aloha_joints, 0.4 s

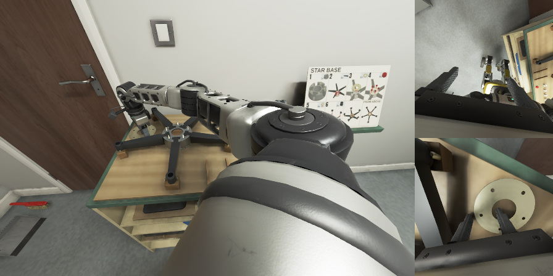R joints 75 35 -75 45 -103 86 -62, 582 -356 27, 0 0 -100, 94 -34 0, 52. L joints 170 40 -125 90 -34 115 -136, 295 235 485, 0 0 -100, 0 -100 0, 110. Torso joints 371. Base. Head -60 42. Camera 82 -73 451, 37 -64 -67, -87 -50 0
[2.961, 0.703, -2.174, 1.566, -0.597, 2.010, -2.378, 1.00, 1.307, 0.615, -1.311, 0.779, -1.798, 1.496, -1.079, 0.47, 0.371, 0.000, 0.000, 0.000, -1.048, 0.732]

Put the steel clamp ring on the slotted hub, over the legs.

[2.961, 0.703, -2.174, 1.566, -0.597, 2.010, -2.378, 1.00, 1.302, 0.613, -1.312, 0.775, -1.799, 1.490, -1.080, 0.47, 0.371, 0.000, 0.000, 0.000, -1.046, 0.732]
